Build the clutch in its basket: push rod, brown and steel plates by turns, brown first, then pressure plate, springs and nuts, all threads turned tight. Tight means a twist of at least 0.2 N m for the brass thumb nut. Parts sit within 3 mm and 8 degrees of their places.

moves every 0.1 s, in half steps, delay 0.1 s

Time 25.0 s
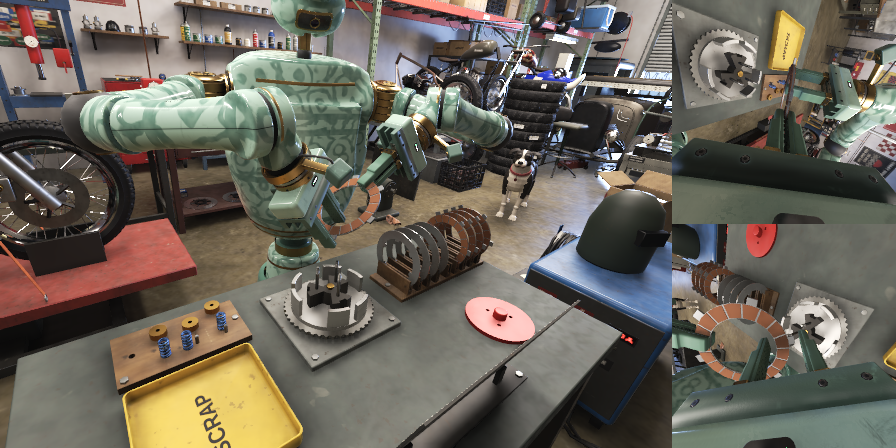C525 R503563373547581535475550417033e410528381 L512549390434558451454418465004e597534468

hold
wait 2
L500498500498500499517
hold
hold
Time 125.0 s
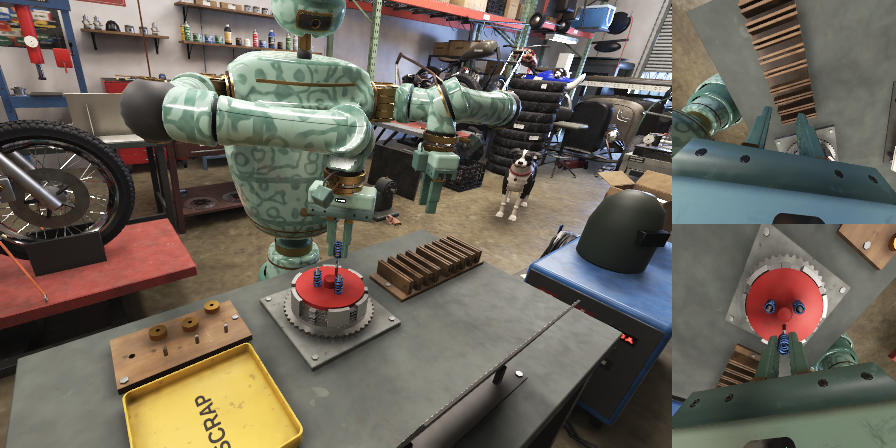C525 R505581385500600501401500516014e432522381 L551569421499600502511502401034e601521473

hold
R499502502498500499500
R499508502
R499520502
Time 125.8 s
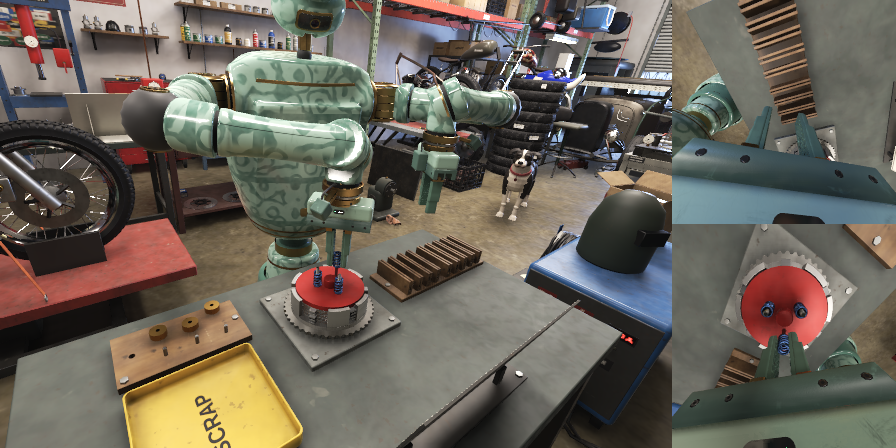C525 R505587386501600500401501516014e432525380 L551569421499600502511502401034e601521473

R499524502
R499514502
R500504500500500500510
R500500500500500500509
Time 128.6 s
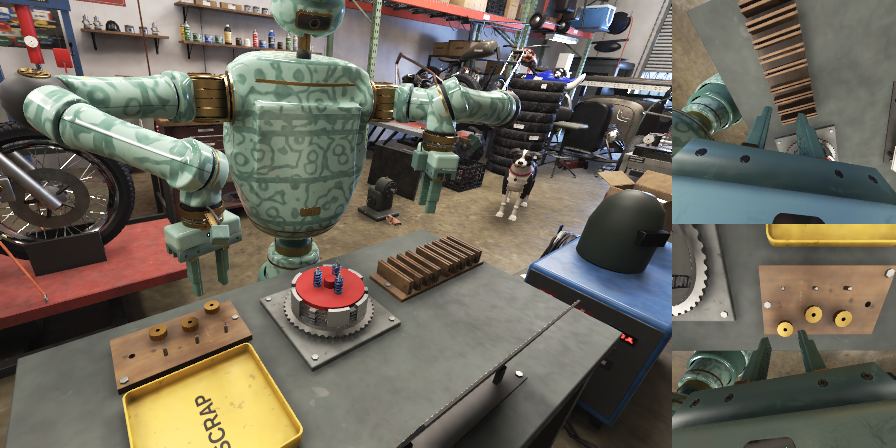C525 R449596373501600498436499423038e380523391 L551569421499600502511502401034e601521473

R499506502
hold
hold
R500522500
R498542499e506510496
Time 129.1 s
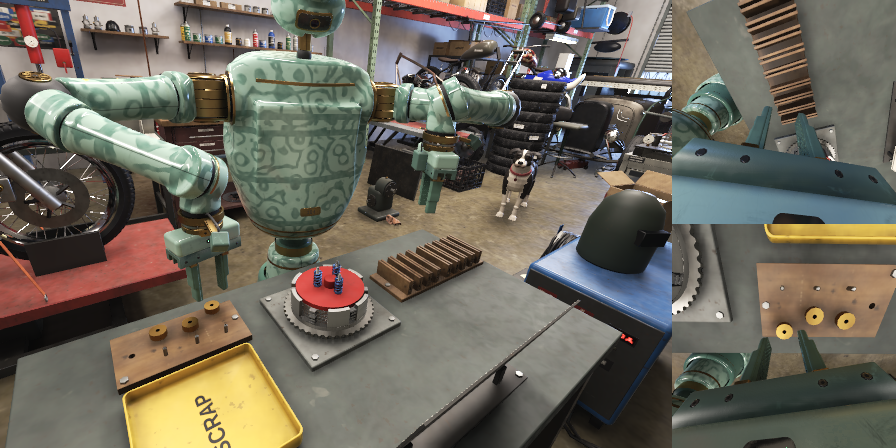C525 R448598373501600499436499423038e380524391 L551569421499600502511502401034e601521473

R497544501
R500532500
R499520502
hold
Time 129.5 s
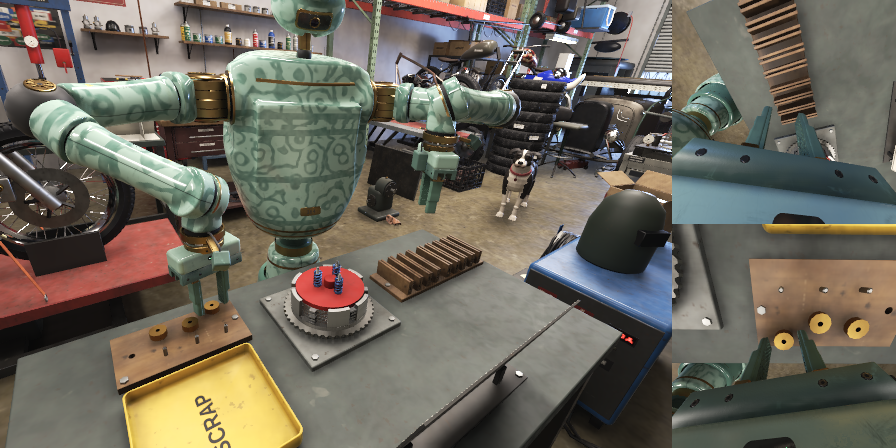C525 R448607373501600499436499423038e382527390 L551569421499600502511502401034e601521473

hold
hold
R500498500500500500462
hold
hold
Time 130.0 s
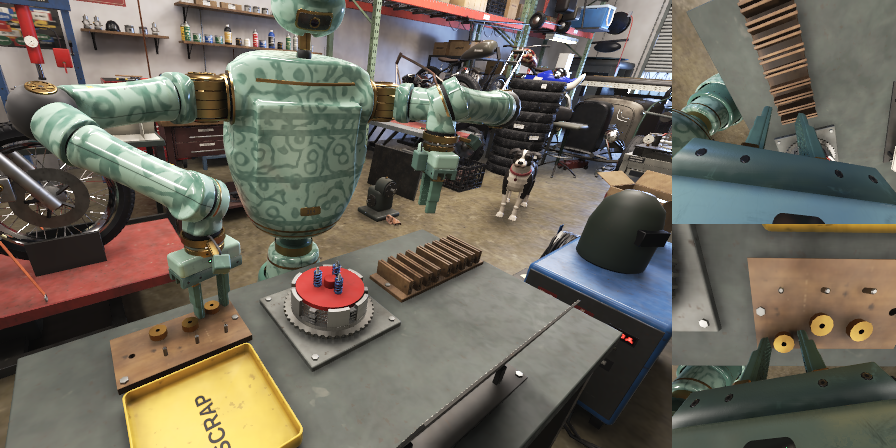C525 R448608373501600499436499423031e382527390 L551569421499600502511502401034e601521473

hold
R501482503
R502454501
R513432501498492499500
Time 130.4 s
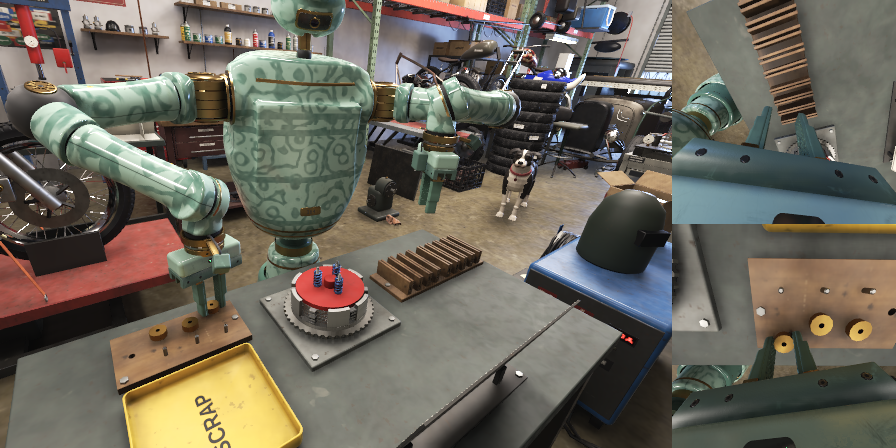C525 R448606373501600499436499423025e382527390 L551569421499600502511502401034e601521473

R529428504500480500500
R547438507502470501500
R556452507502466501500
R559464506500464500500
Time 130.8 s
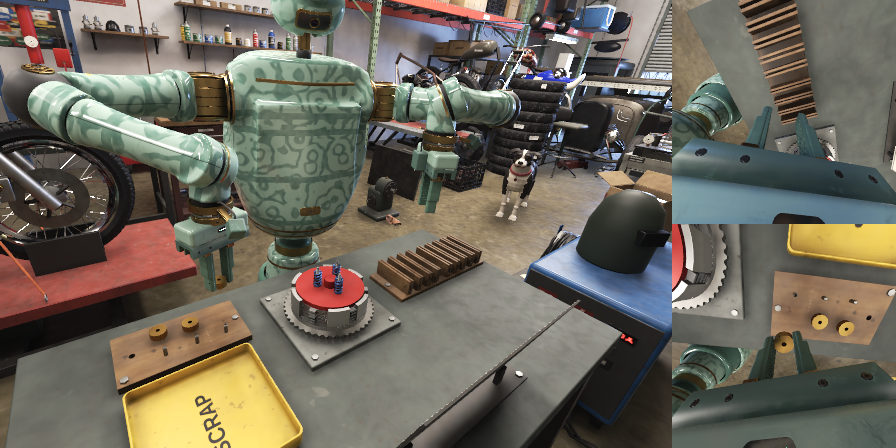C525 R454592374501600499447499415025e384520389 L551569421499600502511502401034e601521473

R558466508500464500500
R558466508500464500500
R558466508500462500500
R559470506500462500500
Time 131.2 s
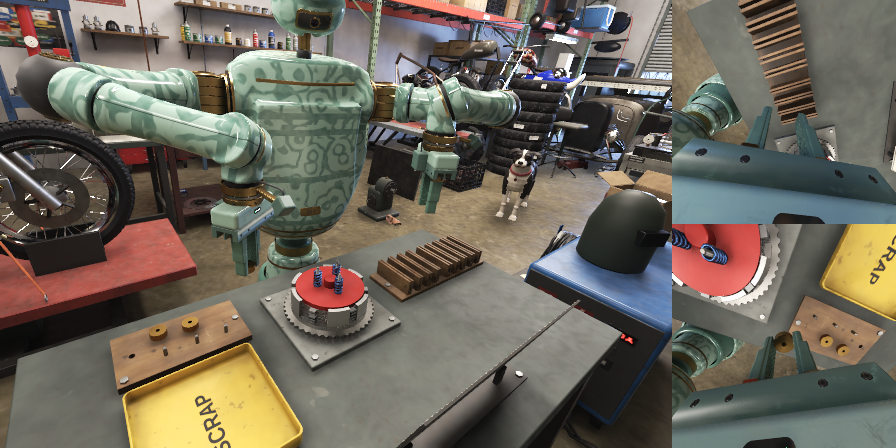C525 R467584375501600499472499404025e395516385 L551569421499600502511502401034e601521473

R560474507500464500500
R562482508500464500500
R564490508500464500500
R564494508500464500500
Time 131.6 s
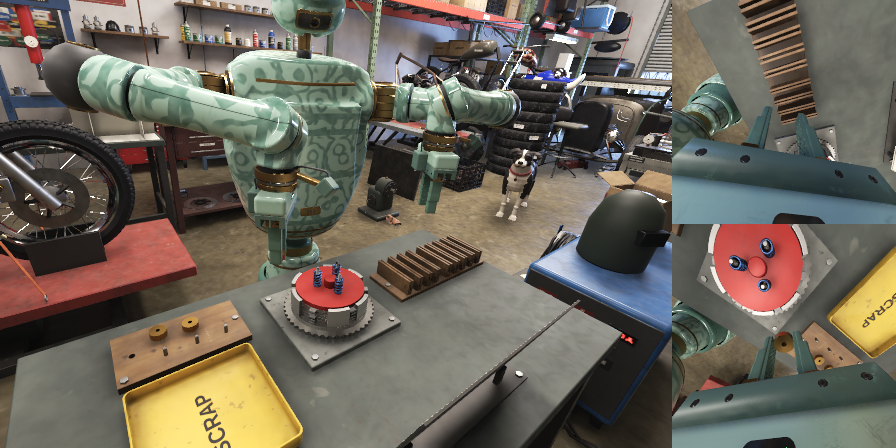C525 R480579377500600499500499400025e408512382 L551569421499600502511502401034e601521473

R564498508500464500500
R553504508501470498500
R535514505501480498500
R516516503498490499500
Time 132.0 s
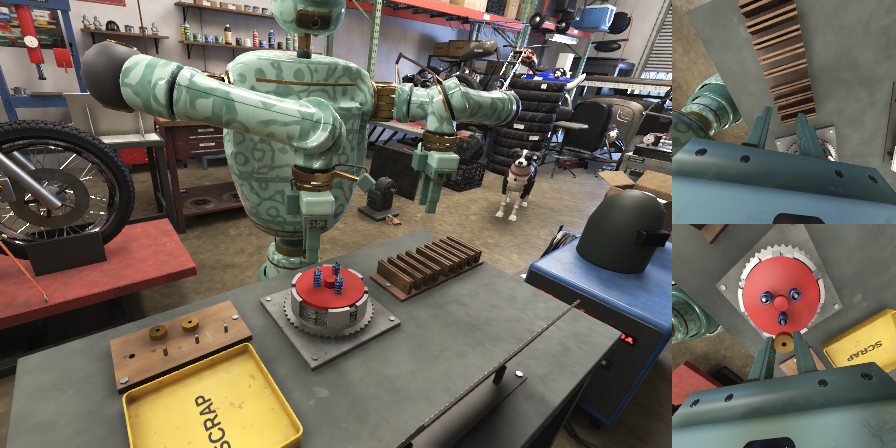C525 R494579379500600500526500403025e422511381 L551569421499600502511502401034e601521473

R505508502
R501502503500500500500
hold
hold
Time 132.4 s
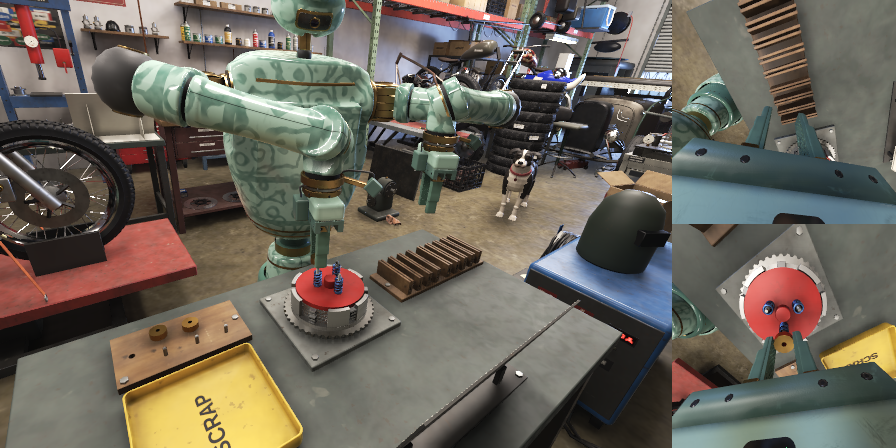C525 R496581379500600499530499405025e424512381 L551569421499600502511502401034e601521473

R498504499501500498500
R500508500
R499510502503500499500
R499510502
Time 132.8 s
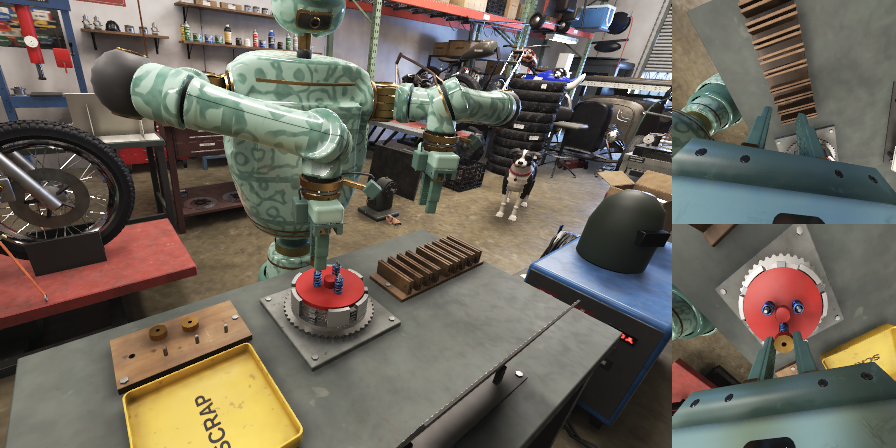C525 R496582379501600500530500405025e424513381 L551569421499600502511502401034e601521473

R500510500
R500508500498506499500
R499504502500542500500
R497504501500582500500
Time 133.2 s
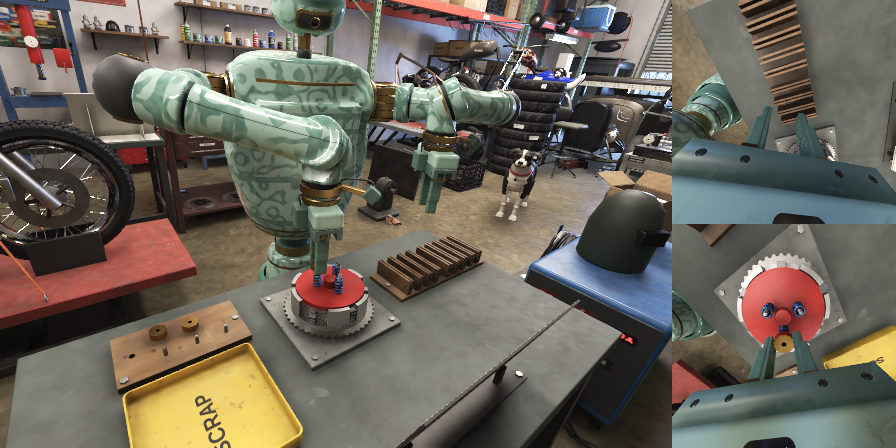C525 R496585379501600501529500404024e424515380 L551569421499600502511502401034e601521473

R497504501500602500500
R499504502502604501500
R499504502502604501500
R499504502502604501500
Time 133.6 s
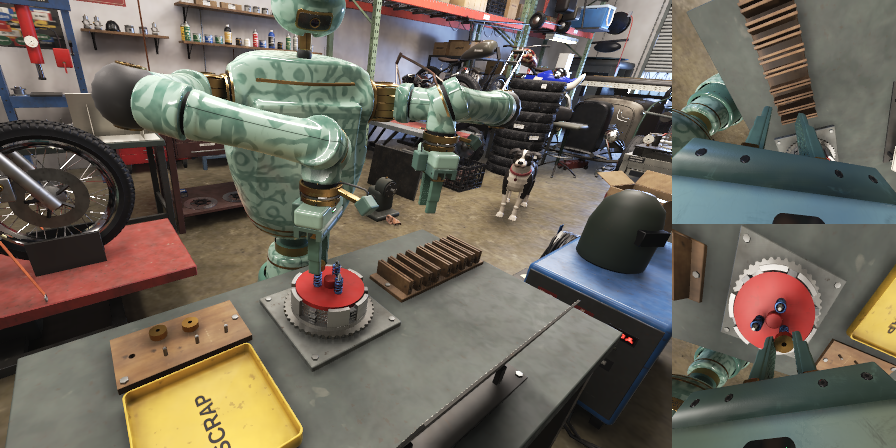C525 R496585379502600500462501407024e423518380 L551569421499600502511502401034e601521473

R499504502502606501500
R499504502502606501500
R499504502504604502500
R499504502504604502500
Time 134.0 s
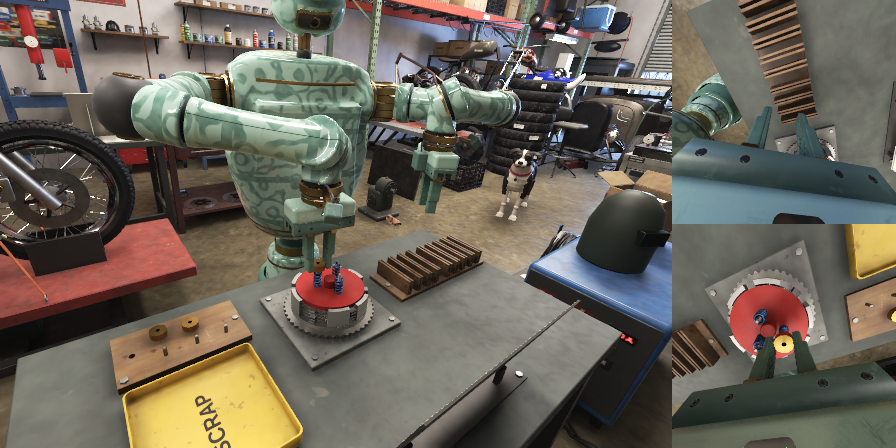C525 R496585379501600499408501461024e423521380 L551569421499600502511502401034e601521473

R499504502502604501500
R499504502502604501500
R499504502502606501500e500516500
R499504502502606501500
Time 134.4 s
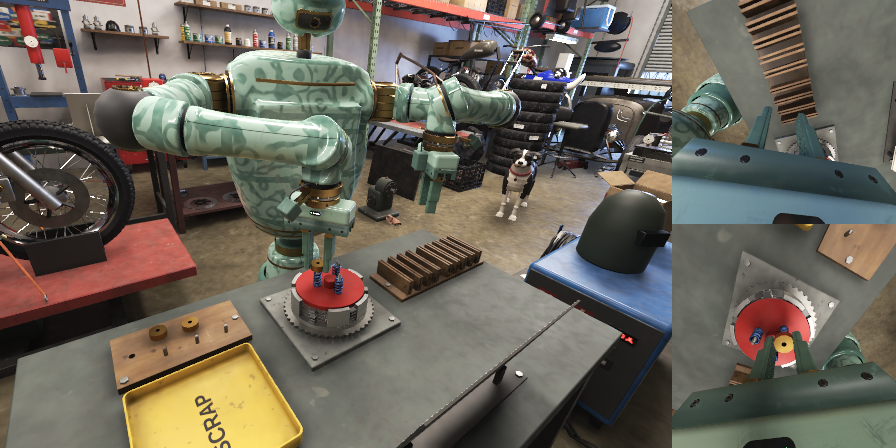C525 R496585379501600500407501537024e423526380 L551569421499600502511502401034e601521473

R501504503502604501500
R501504503502604501500
R501504503502604501500
R501504503503598499500
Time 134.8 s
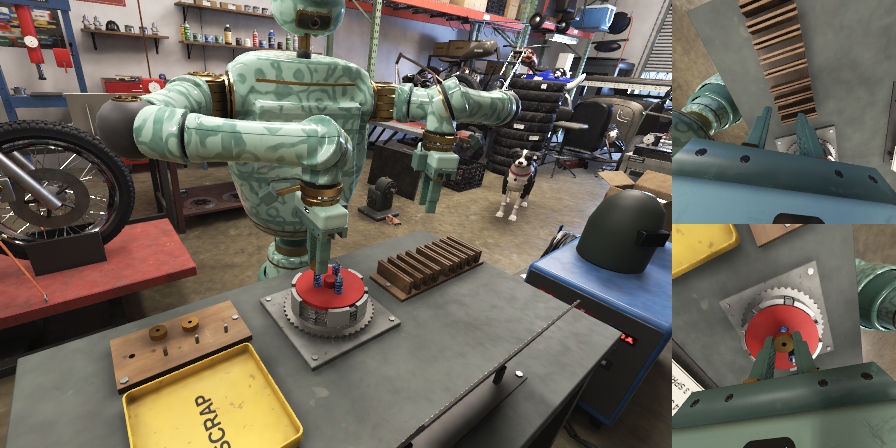C525 R496585379501600500460501592024e423529380 L551569421499600502511502401034e601521473

R502504501503562499500
hold
hold
hold
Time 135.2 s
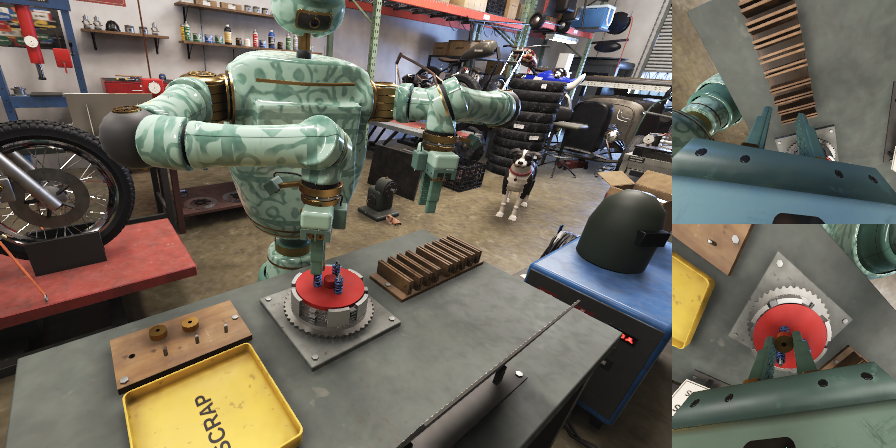C525 R496585379501600500505500600024e422532380 L551569421499600502511502401034e601521473

R500500500500500500500
hold
hold
hold
R502502501500454500510
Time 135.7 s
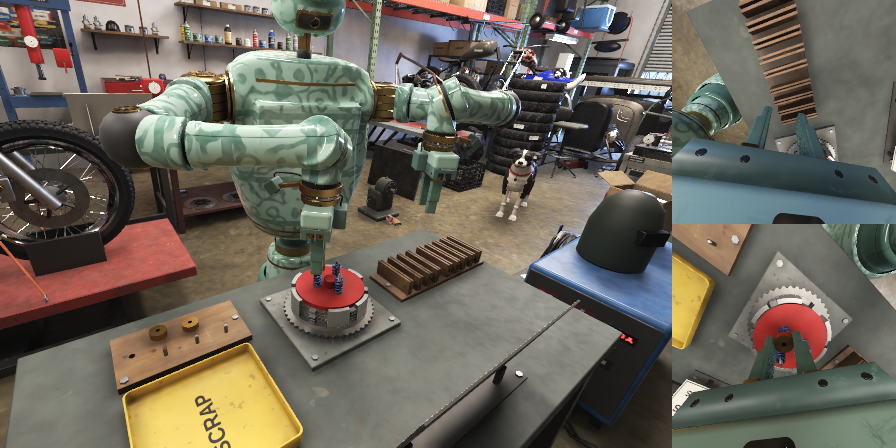C525 R496585379501600500506500600024e422532380 L551569421499600502511502401034e601521473

R502502501500408500507
R499500502500392500500
R499500502501392498500
R499498502501390498500
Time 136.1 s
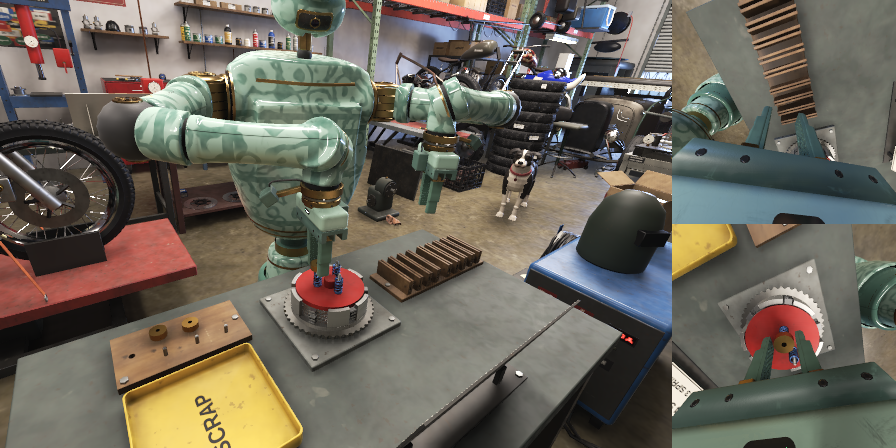C525 R496585379501600501436500577031e423528380 L551569421499600502511502401034e601521473

R500498500500390500500
R500498500498392499500
R500500500498392499500
R497500501498390499500
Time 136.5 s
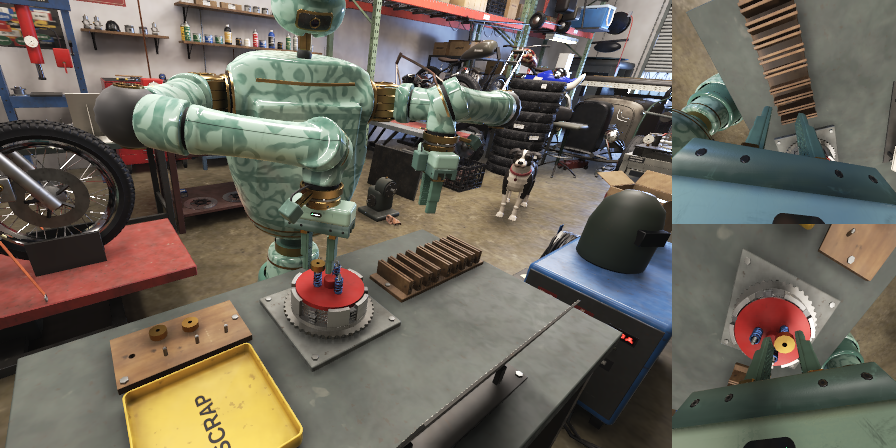C525 R496585379501600500401501516031e423524380 L551569421499600502511502401034e601521473

R499498502501390498500
R499498502501392498500
R500500500498392499500
R500498500498390499500
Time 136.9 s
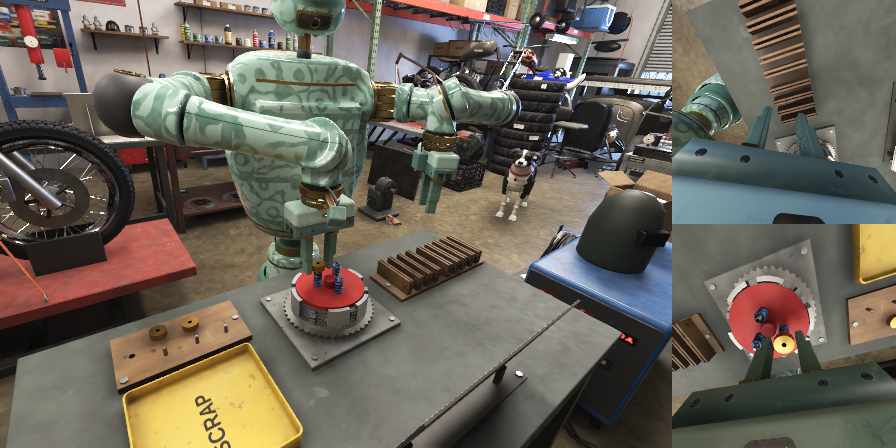C525 R496585379501600501421501439031e423520380 L551569421499600502511502401034e601521473

R499498502500390500500
R499498502500392500500
R500500500499392497500
R500500500499392497500
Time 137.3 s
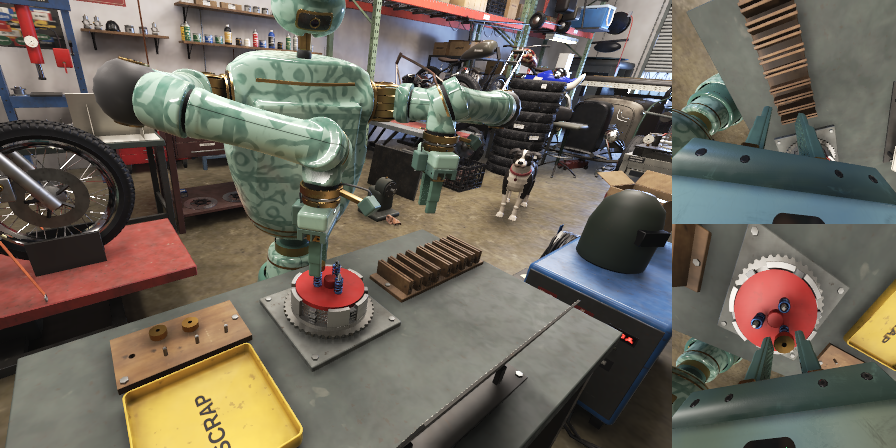C525 R496585379501600501491501400031e424516380 L551569421499600502511502401034e601521473

R497498501500390500500
R499498502500390500500
R500498500498392499500
R499500502498392499500
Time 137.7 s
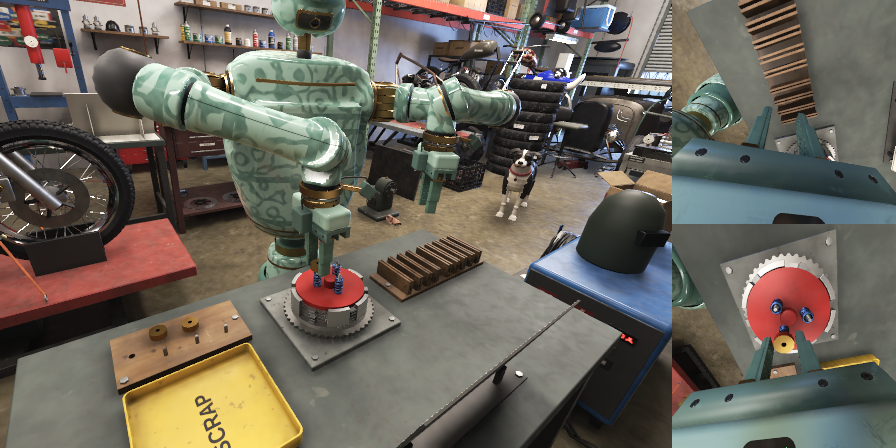C525 R496585379501600501567500426031e425513381 L551569421499600502511502401034e601521473

R499500502500392500500
R500498500500390500500
R500498500500392500500
R499498502501392498500
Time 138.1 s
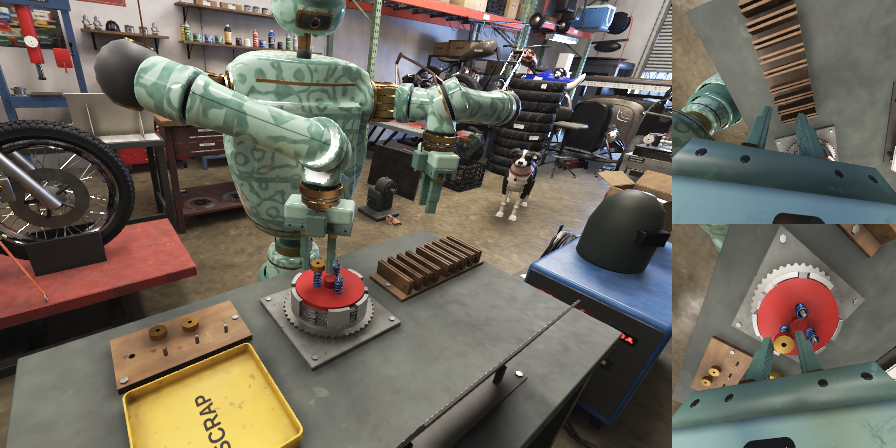C525 R496585379501600500600499499031e426510381 L551569421499600502511502401034e601521473

R500498500499392497500
R499500502498390499500
R499500502500398500500
R500498500500436500500
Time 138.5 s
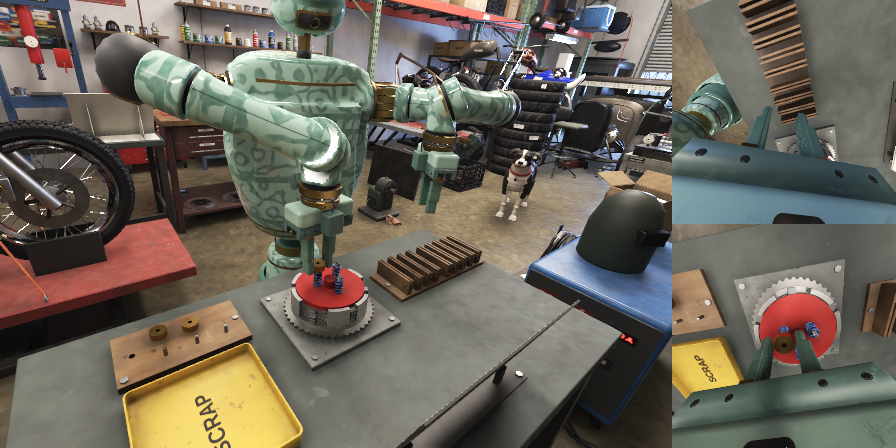C525 R496585379501600501569499572031e426508382 L551569421499600502511502401034e601521473

R500498500500484500469
R499500502500542500500
R499500502500588500500
R499500502501608503500
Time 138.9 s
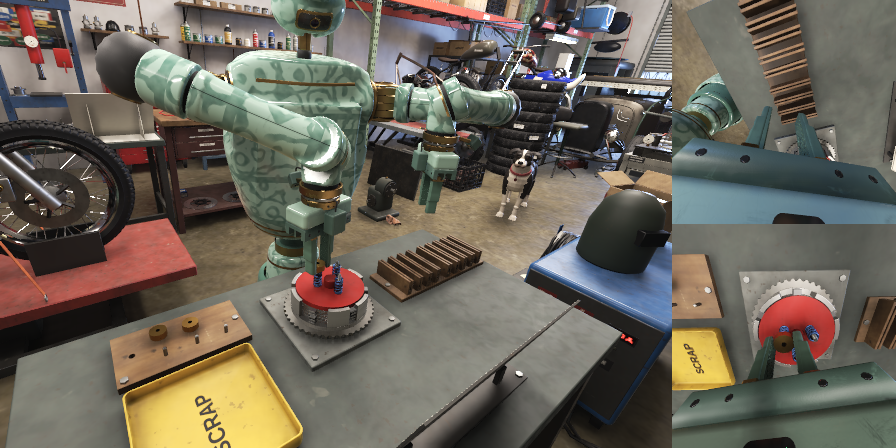C525 R496585379501600501572499569025e426508382 L551569421499600502511502401034e601521473

R499500502502610501500
R499500502500610500500
R499500502500608500500
R499500502502608501500
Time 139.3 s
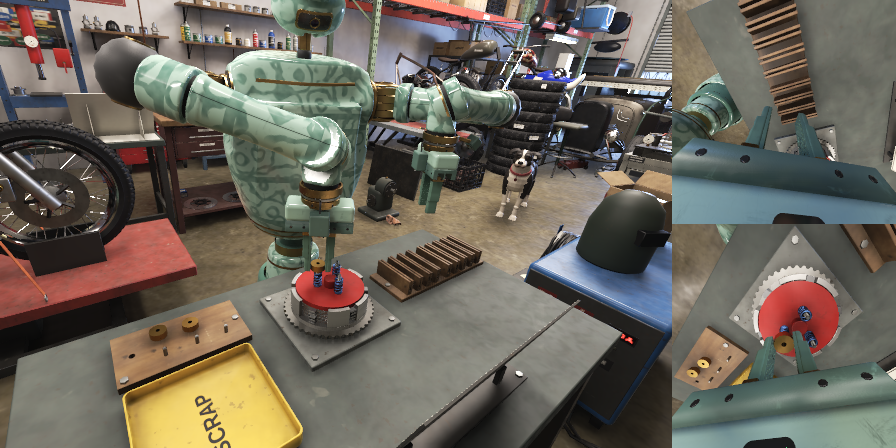C525 R496585379501600500600499494025e426510381 L551569421499600502511502401034e601521473

R499500502502610501500
R500500500502610501500
R500500500500608500500
R500500500500608500500
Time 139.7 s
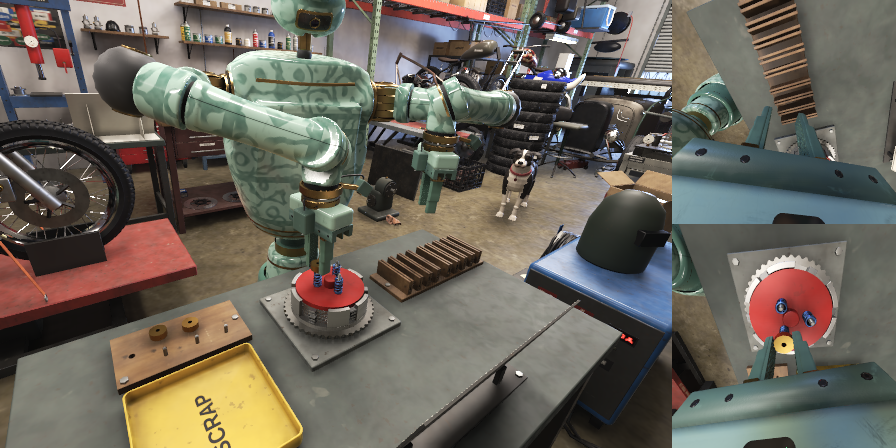C525 R496585379501600501563500423024e425512381 L551569421499600502511502401034e601521473

R500500500502610501500
R499500502502610501500
R499500502502608501500
R499500502502608501500
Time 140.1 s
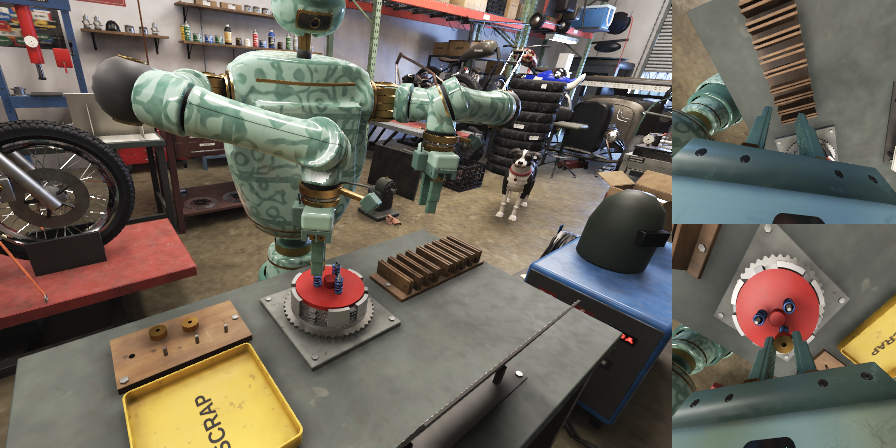C525 R496585379501600500486500401024e424515380 L551569421499600502511502401034e601521473

R499500502502610501500
R499500502502610501500
R499500502502608501500
R499500502504610502500
